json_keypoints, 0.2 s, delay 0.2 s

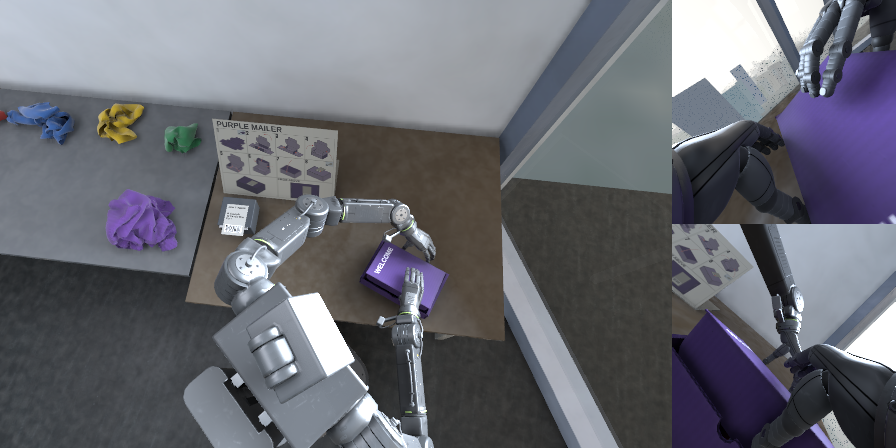R 445 -16 112, 40 29 -87, 70 52 49, 81, tips 12 -10 103, 18 89 104, 3 90 105, -10 90 102, -24 87 86. L 555 38 70, -11 -19 -98, -36 92 -13, 80, tips 12 7 103, 17 -84 105, 3 -88 105, -10 -88 102, -23 -87 86. Base. Camera 106 -76 1374, 23 27 -94, 76 -65 -1
{"right": {"points": [397.1, -50.9, 216.6, 409.3, -41.7, 87.4, 479.9, 10.1, 136.9], "thumb": [12.4, -9.6, 103.2], "index": [17.9, 89.0, 104.3], "middle": [3.3, 89.6, 105.2], "ring": [-10.4, 90.2, 101.8], "little": [-23.8, 87.5, 86.0]}, "left": {"points": [568.6, 60.4, 187.1, 536.6, 84.3, 63.3, 573.1, -8.3, 76.7], "thumb": [12.4, 7.0, 102.9], "index": [17.4, -83.7, 105.1], "middle": [3.3, -88.2, 105.4], "ring": [-10.2, -88.0, 102.0], "little": [-23.2, -86.8, 86.3]}, "base": [0.0, 0.0, 0.000]}

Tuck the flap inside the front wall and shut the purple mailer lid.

{"right": {"points": [418.1, -35.1, 217.1, 414.3, -38.6, 88.8, 484.1, 12.8, 117.9], "thumb": [11.6, -3.4, 105.0], "index": [18.0, 89.2, 104.4], "middle": [3.3, 89.8, 105.2], "ring": [-10.3, 90.3, 101.7], "little": [-23.8, 88.0, 86.0]}, "left": {"points": [568.0, 60.1, 186.9, 536.7, 81.8, 63.4, 571.6, -6.6, 76.2], "thumb": [16.2, 5.9, 103.7], "index": [18.4, -77.7, 107.1], "middle": [3.4, -88.4, 105.3], "ring": [-10.2, -88.2, 102.0], "little": [-23.2, -86.9, 86.4]}}
